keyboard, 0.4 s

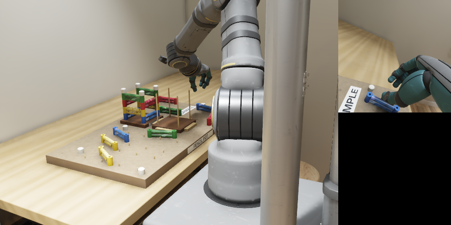R 82 312 1230, -4 89 45, 76 -27 59, 19, tips 13 24 105, 18 55 105, 4 55 105. Base. Camera 1230, -1 31 95, 100 5 0

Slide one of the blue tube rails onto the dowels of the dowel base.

> d6 f9 w7 k10 q1 j1 z4 thumb 0 -2 0 index 0 2 0 middle 0 2 0
